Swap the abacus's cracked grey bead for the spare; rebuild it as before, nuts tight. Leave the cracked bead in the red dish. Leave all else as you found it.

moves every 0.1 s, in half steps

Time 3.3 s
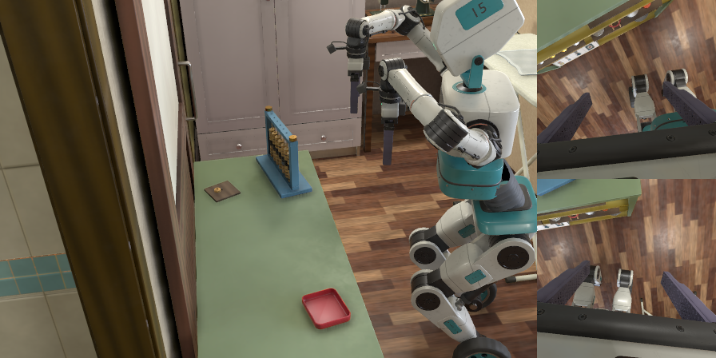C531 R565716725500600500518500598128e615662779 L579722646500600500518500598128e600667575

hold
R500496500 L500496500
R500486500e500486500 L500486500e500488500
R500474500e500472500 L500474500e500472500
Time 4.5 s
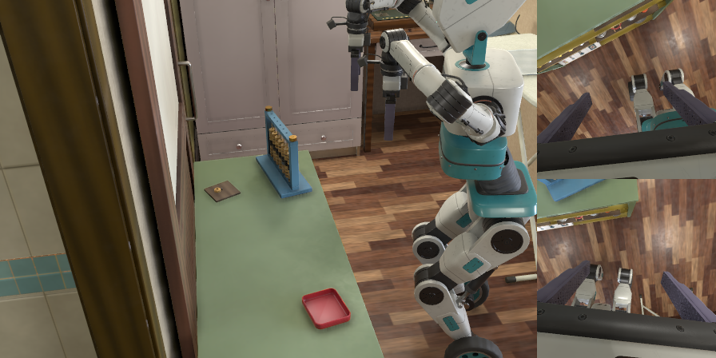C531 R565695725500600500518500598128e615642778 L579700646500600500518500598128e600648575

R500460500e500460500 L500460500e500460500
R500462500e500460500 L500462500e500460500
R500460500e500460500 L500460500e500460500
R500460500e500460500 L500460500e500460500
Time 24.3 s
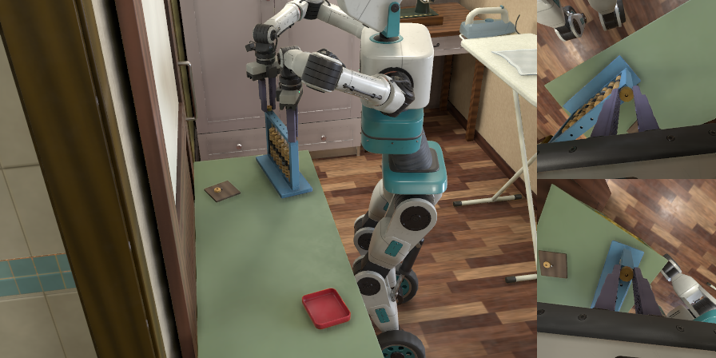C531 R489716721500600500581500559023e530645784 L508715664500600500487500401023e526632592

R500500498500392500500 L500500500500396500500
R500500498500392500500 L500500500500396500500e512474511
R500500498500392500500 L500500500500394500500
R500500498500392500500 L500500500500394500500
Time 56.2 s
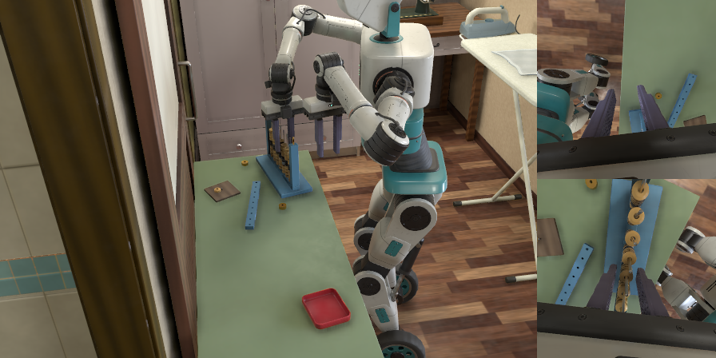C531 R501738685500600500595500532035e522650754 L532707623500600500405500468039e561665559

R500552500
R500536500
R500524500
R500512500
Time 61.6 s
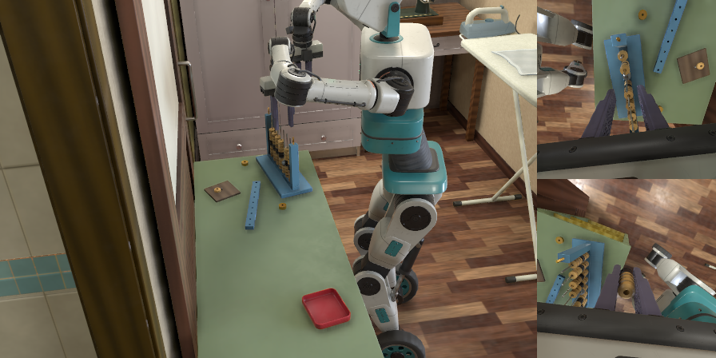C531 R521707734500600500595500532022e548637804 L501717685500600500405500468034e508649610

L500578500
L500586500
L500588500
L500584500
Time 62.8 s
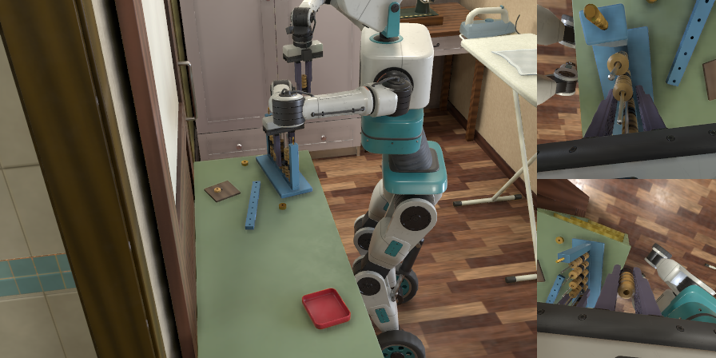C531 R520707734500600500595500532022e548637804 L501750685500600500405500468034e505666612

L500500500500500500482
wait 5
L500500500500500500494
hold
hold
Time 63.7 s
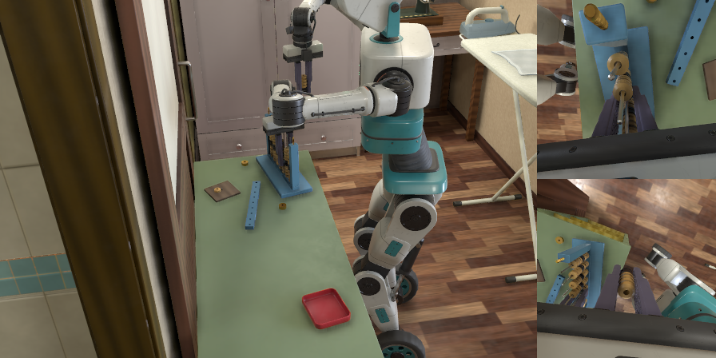C531 R521707734500600500595500532022e548637804 L501750685500600500405500468021e505666612

L500488500
L500472500
L500452500
L500438500
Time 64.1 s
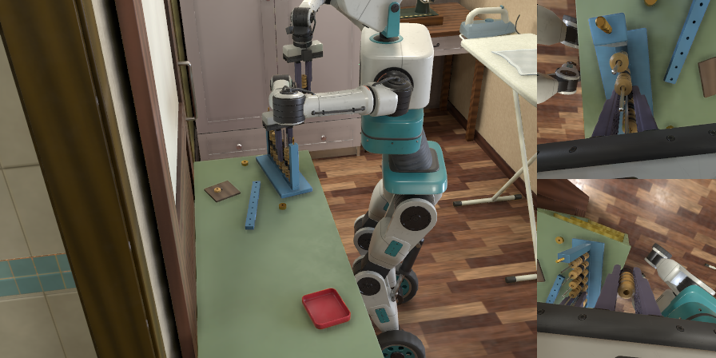C531 R520707734500600500595500532022e548637804 L501744685500600500405500468021e505663611

L500432500500500500500
L500430500
L500430500
L500432500
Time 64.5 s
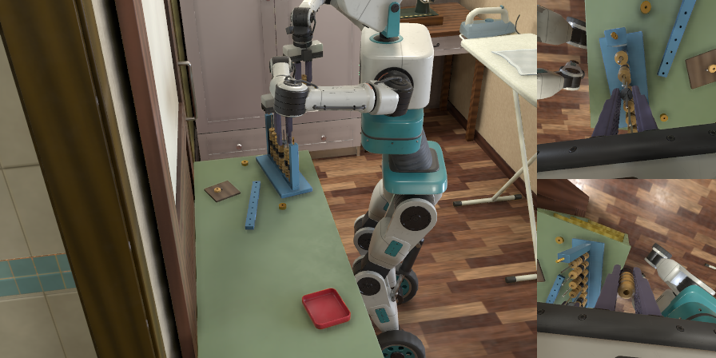C531 R521707734500600500595500532022e548637804 L501728685500600500405500468021e507656610

L500432500e508462502
L500432500
L501434494
L504440482
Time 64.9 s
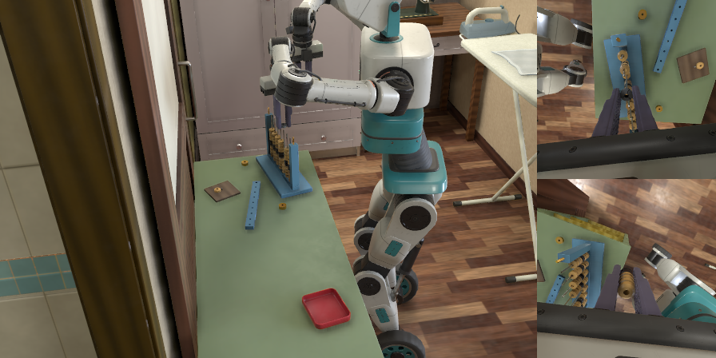C531 R521707734500600500595500532022e548637804 L501713684500600500405500468021e509648610

L507462450
L512486419
L516496401
L517498397
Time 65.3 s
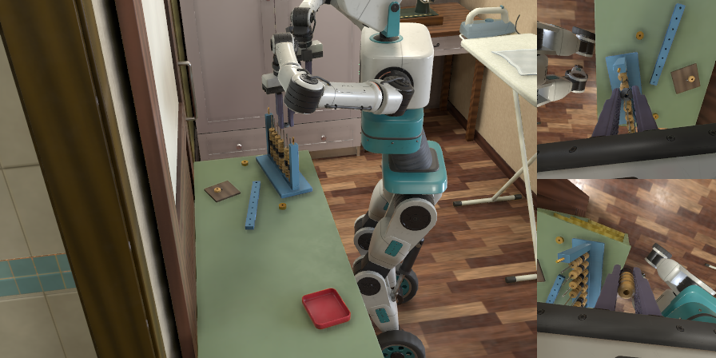C531 R520707734500600500595500532022e548637804 L504708669500600501405500468021e516648594

L516504399e560516413
L515508397
L515512397
L516518399
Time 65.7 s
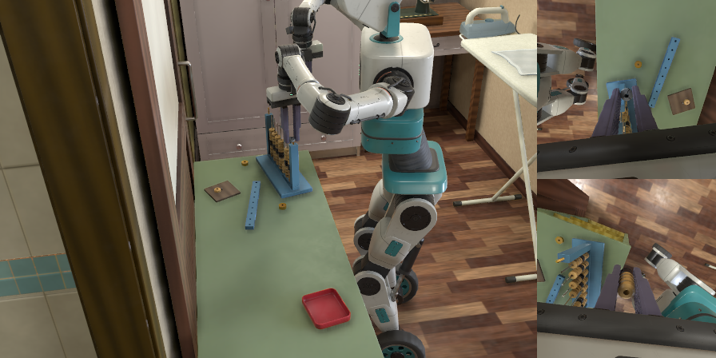C531 R521707734500600500595500532022e548637804 L507709646500600501405500468021e531654575

L516524401
L514528401
L514530401
L516532403
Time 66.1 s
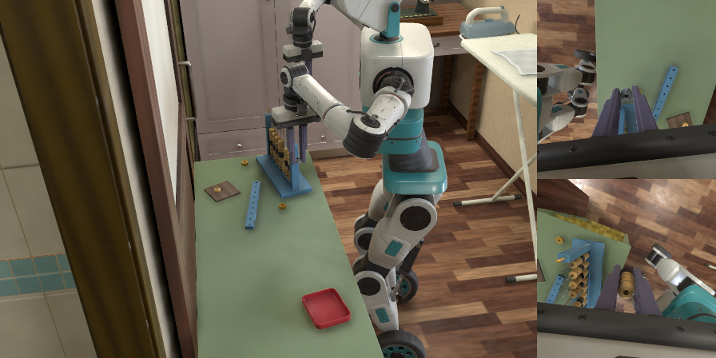C531 R520707734500600500595500532022e548637804 L511715624500600501405500468021e551664562

L515534405
L516534403
L516534403
L514534403e581532496
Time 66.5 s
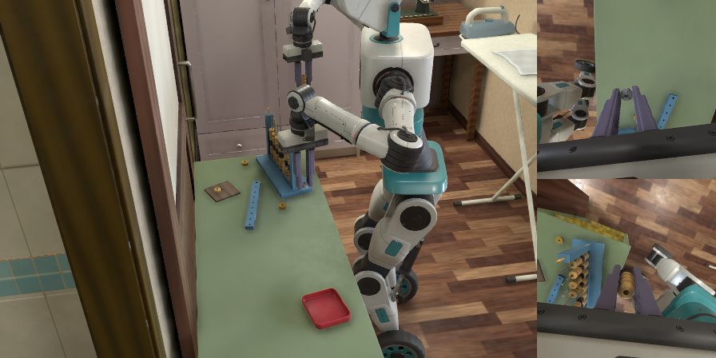C531 R521707734500600500595500532022e548637804 L514723602500600501405500468021e572671557

L514534403e574526498
L513534405e567522503
L516534403
L516534403
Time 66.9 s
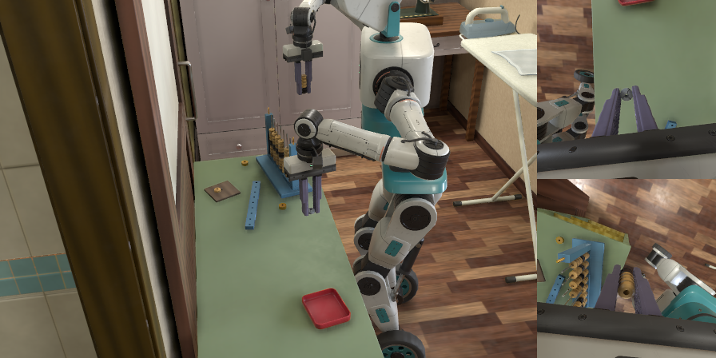C531 R520707734500600500595500532022e548637804 L517730580500600501405500468021e588676557

L516534403
L513534405
L513534405e523508505
L514534403e520508504
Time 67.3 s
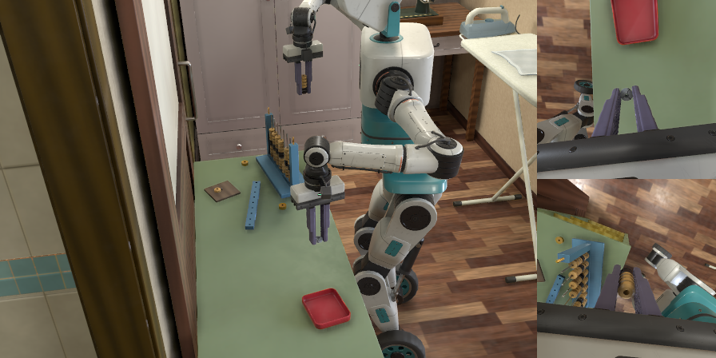C531 R521707734500600500595500532022e548637804 L521738559500600501405501468021e595677559

L516534403e512502503
L515532405e502500500
L512530410e492500498
L510528420e490498498
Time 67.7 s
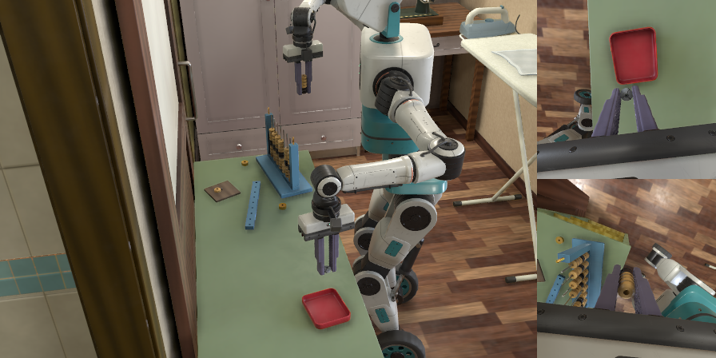C531 R521707734500600500595500532022e548637804 L524746538500600501405501468021e596678559

L506520444e490498498
L504512466e492500498
L501504486
hold
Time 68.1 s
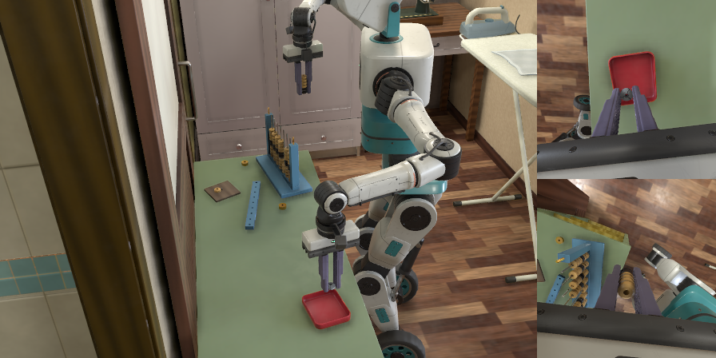C531 R521707734500600500595500532022e548637804 L526749529500600500405500468021e594677558

hold
L500500500
L500502500
L496512499
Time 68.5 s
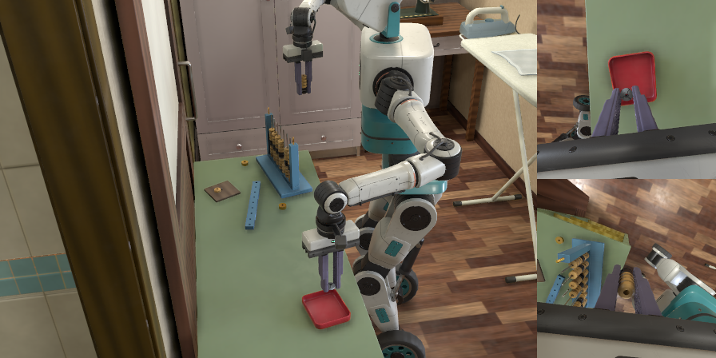C531 R521707734500600500595500532022e548637804 L525749529500600500405500468021e594677558

L495524497
L491540496
L489554493
L493552494
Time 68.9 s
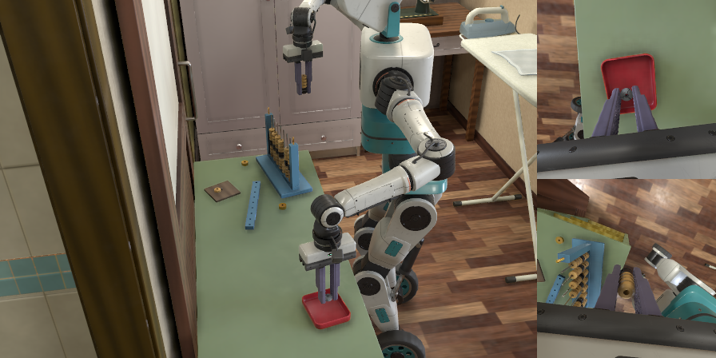C531 R520707734500600500595500532022e548637804 L523759528501600500405501468021e591677558

L498540500e494510501
L500526500e500510502
L500518500500500500514
L500510500500500500500
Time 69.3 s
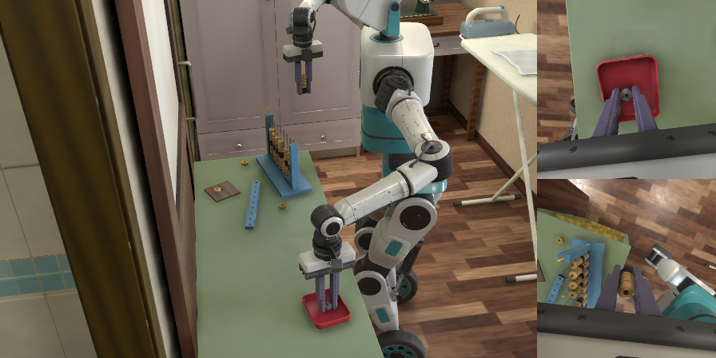C531 R520707734500600500595500532022e548637804 L523765528500600500405500468021e589678558

hold
hold
hold
hold
L500486500
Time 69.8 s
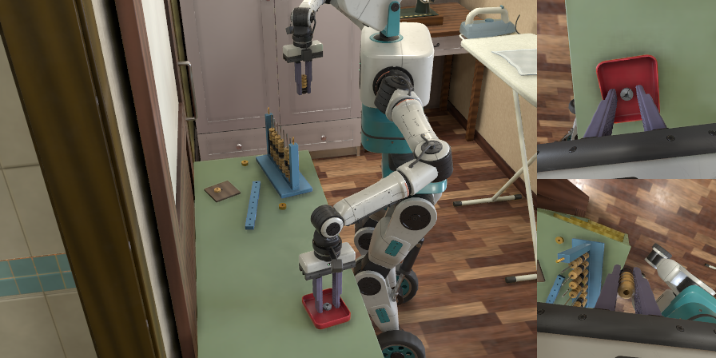C531 R521707734500600500595500532022e548637804 L523765528500600500405500468035e589678558

L499472504
L487468524500506500500
L473470545500514500500
L460480569500520500500
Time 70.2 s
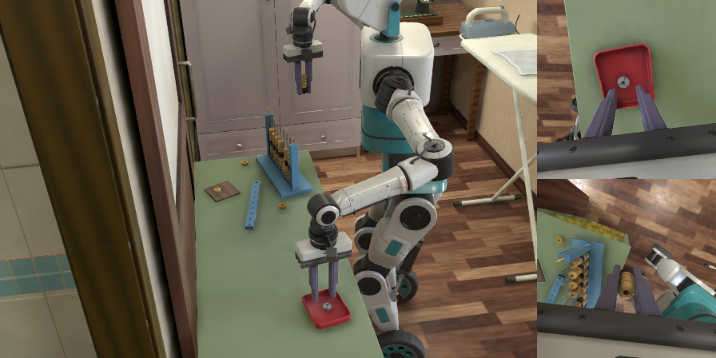C531 R521707734500600500595500532022e548637804 L520758533500600500404500473035e590677558

L452492586500522500500e474500496
L447498593500524500500
L447498593502526500500
L448498593502526500500
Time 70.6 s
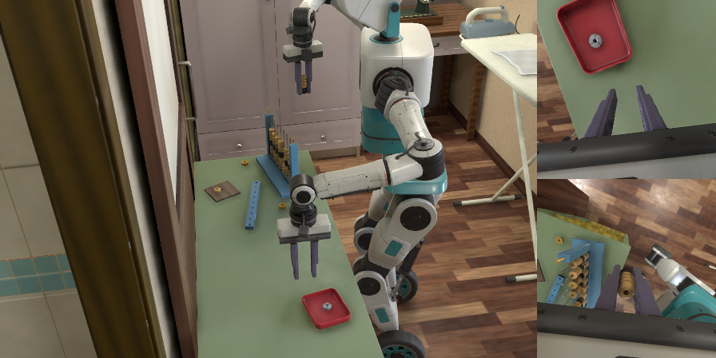C531 R521707734500600500595500532022e548637804 L509757552500600499400500491035e583676557

L448496593502526500500
L447496593500526500500
L447498593500524500500
L447498593502524500500
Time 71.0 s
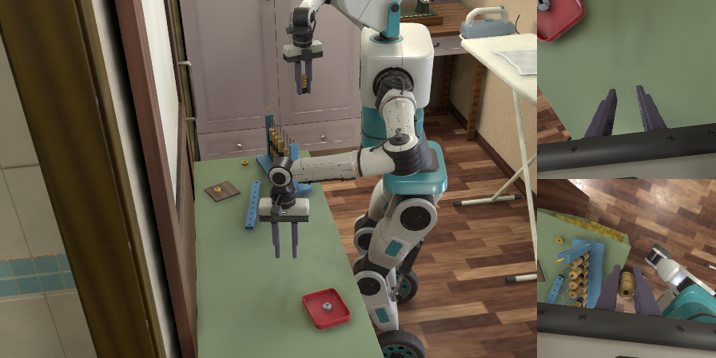C531 R520707734500600500595500532022e548637804 L497756573500600499401500511035e569672557

L449496591502526500500
L448496593502526500500
L447496593500526500500e415480530
L447498591500524500500e414480536
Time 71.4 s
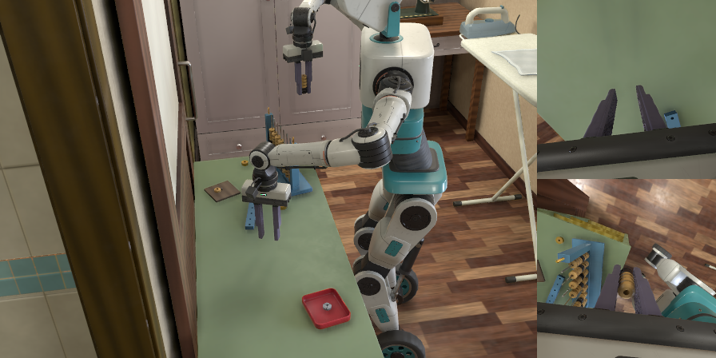C531 R521707734500600500595500532022e548637804 L486756594500600499405501531035e550668562

L447498593502524500500e417484541
R500500500 L447496593502526500500e422486546
L447496593500526500500e420488556
L447496591500526502500e428492558
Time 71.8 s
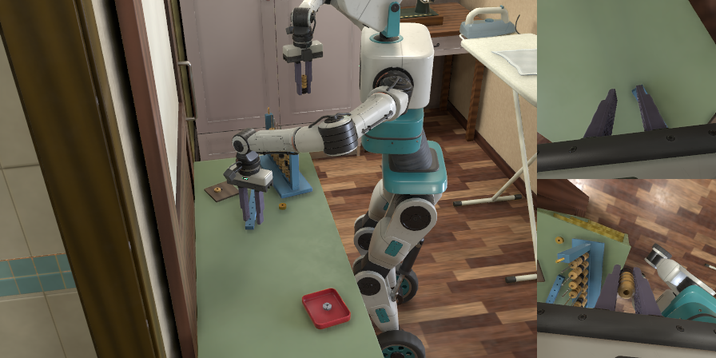C531 R521708734500600500595500532022e548637804 L474755615501600499413501548035e531665573

L447496591502526502500e430492564
L447498593502524500500e433496571
L448498593500524500500
L448498593500526502500
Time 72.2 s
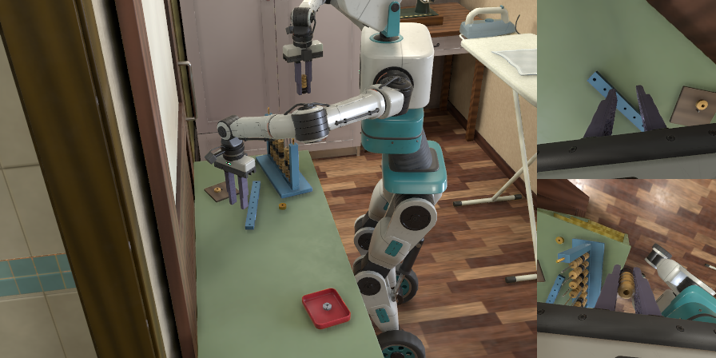C531 R520707734500600500595500532022e548637804 L462754635501600499424501564035e516664589

L447498591502526502500
L447496591502524500500
L447496591500524500500
L450498585500524502500
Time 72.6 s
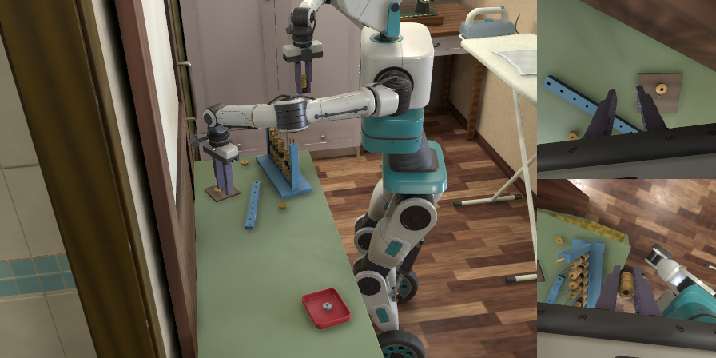C531 R520707734500600500595500532022e548637804 L450754656501600500438501578035e506667610

L457498574502522502500
L469498555502514502500
L480500533500508502500
L489500514500504502500
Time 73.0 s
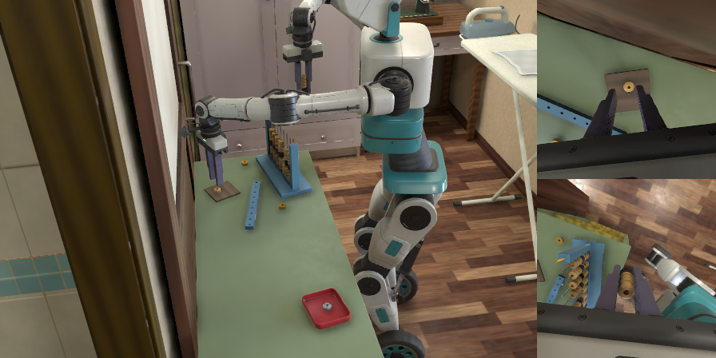C531 R520707734500600500595500532022e548637804 L443754669501600500448501585035e502670625

hold
L500500500
hold
L500500500500500500497
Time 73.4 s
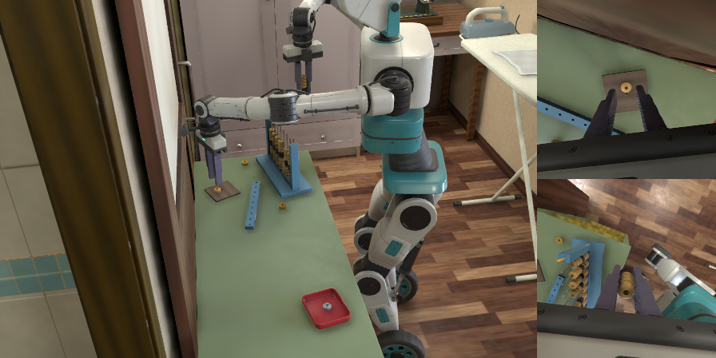C531 R520707734500600500595500532022e548637804 L443754669500600500448500585035e502670626

L500508500
L502516500
L502524498
L500530498
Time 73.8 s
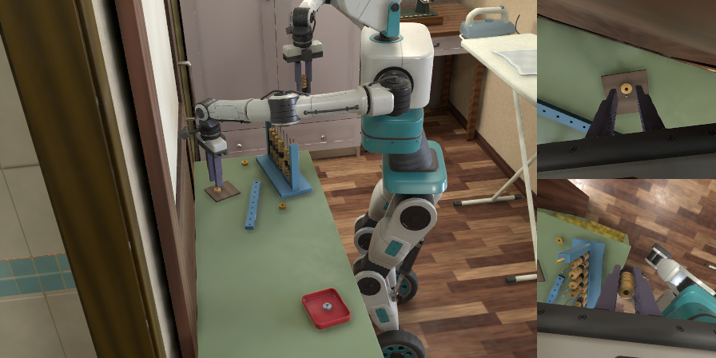C531 R520707734500600500595500532022e548637804 L443757669500600500448500585032e502672626

L500530500
L502526500
L500520500
L498516500
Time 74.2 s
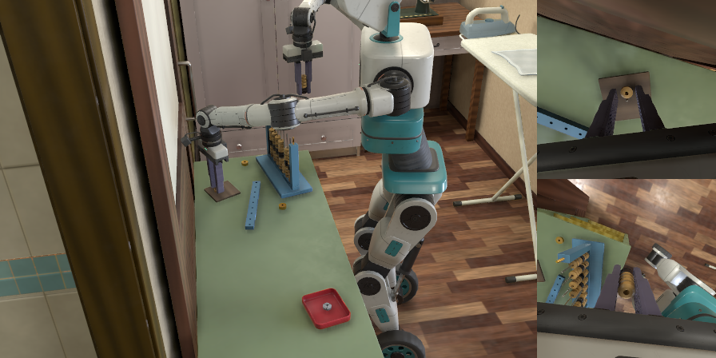C531 R520707734500600500595500532022e548637804 L443763669500600500448500585032e502675627

L500510500
hold
hold
L500498498500500500484
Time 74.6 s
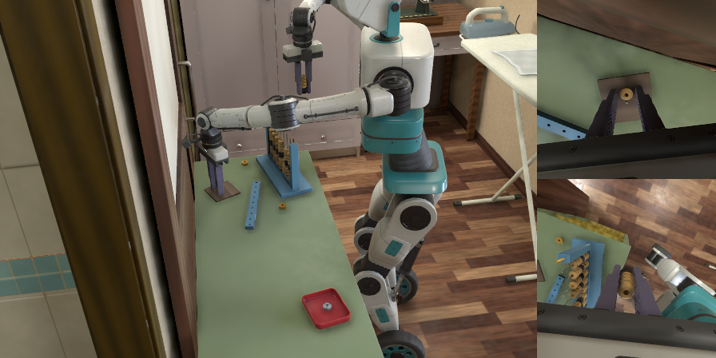C531 R520707734500600500595500532022e548637804 L443764669500600500448500585032e502676627

hold
L500500500
hold
hold
hold
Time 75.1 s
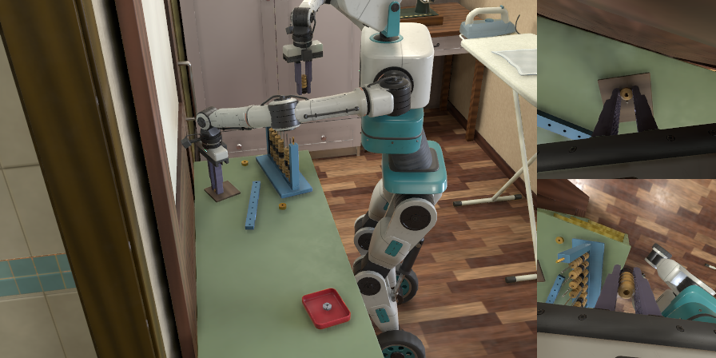C531 R520707734500600500595500532022e548637804 L443764669500600500448500585021e502676627

L500488500500500500494
L502470500
L514448503
L529432508
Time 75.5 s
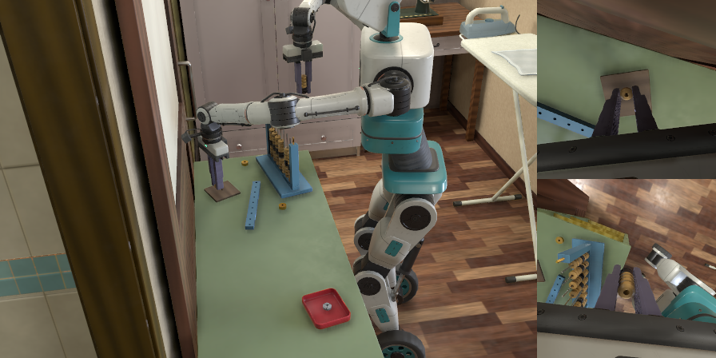C531 R520707734500600500595500532022e548637804 L445757669500600500448500585021e502672624

L546420512e506442464
L558416517
L564416516
L564416518
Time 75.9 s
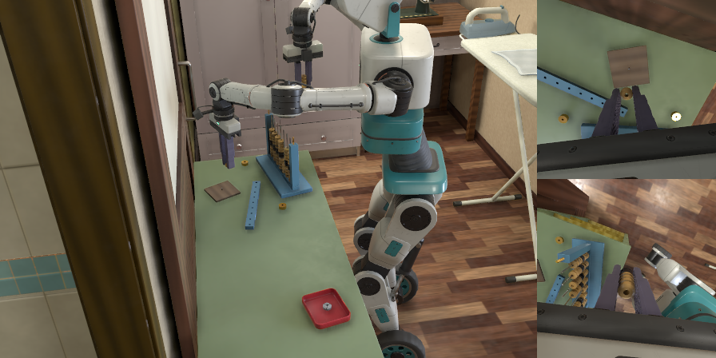C531 R520707734500600500595500532022e548637804 L456739673499600500448500585021e505659616

L564416518
L565416519500498498500
L567418519500490498500
L571422520500478498500e519448490
